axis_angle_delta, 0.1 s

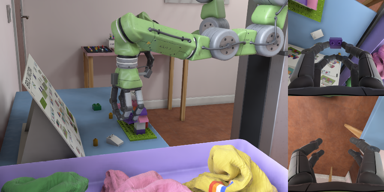R 261 -535 100, 0 0 -100, 99 17 0, 70, tips 18 -43 147, 18 44 147, -18 43 147, -18 -43 146. L 583 216 126, 1 0 -100, -29 96 0, 25, tips 19 19 146, 18 -21 146, -18 -5 141, -18 5 141. Base. Camera 849 1069 460, -34 -90 -29, -94 35 3

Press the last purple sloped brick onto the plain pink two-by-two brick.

right position: 0.0 0.0 0.0; rotation: -0.71 -0.70 0.06 0.1; gripper: 7.0; thumb: 0.0 0.0 0.0; index: 0.0 0.0 0.0; ring: 0.0 0.0 0.0
left position: -2.0 -3.9 2.0; rotation: 0.01 0.05 1.00 15.5; gripper: 1.0; thumb: 0.0 -3.2 -1.6; index: 0.0 4.3 -2.5; middle: 0.0 2.5 -1.7; ring: 0.0 -2.5 -1.5
base: 0.0 0.0 0.0
